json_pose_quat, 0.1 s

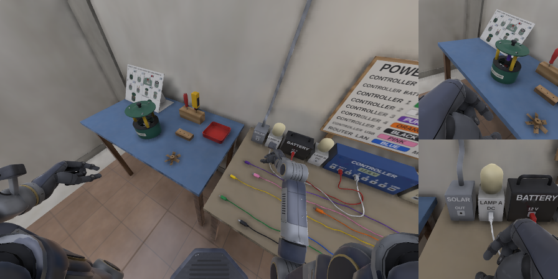R 538 -283 93, 42 38 -82, 67 -74 0, 9, tips 15 30 124, 15 64 125, 7 43 74, -10 40 66, -21 39 60. L 359 382 261, 45 -56 -69, -78 -62 0, 9, tips 15 -30 124, 15 -64 126, 7 -44 74, -10 -40 66, -21 -39 59. Base. Head 0 46. Camera 112 0 673, 70 0 -72, 0 -100 0
{"right": {"position": [0.538, -0.283, 0.093], "rotation": [0.106, -0.890, -0.344, -0.279], "gripper": 0.009, "thumb": [0.015, 0.030, 0.124], "index": [0.015, 0.064, 0.125], "middle": [0.007, 0.043, 0.074], "ring": [-0.010, 0.040, 0.066], "little": [-0.021, 0.039, 0.060]}, "left": {"position": [0.359, 0.382, 0.261], "rotation": [0.169, 0.828, -0.401, 0.352], "gripper": 0.009, "thumb": [0.015, -0.030, 0.124], "index": [0.015, -0.064, 0.126], "middle": [0.007, -0.044, 0.074], "ring": [-0.010, -0.040, 0.066], "little": [-0.021, -0.039, 0.059]}, "base": [0.000, 0.000, 0.000], "head": [-0.001, 0.799]}

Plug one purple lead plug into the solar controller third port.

{"right": {"position": [0.537, -0.270, 0.084], "rotation": [0.127, -0.862, -0.409, -0.270], "ring": [-0.010, 0.041, 0.065]}, "left": {"position": [0.360, 0.382, 0.261], "thumb": [0.016, -0.030, 0.124]}}
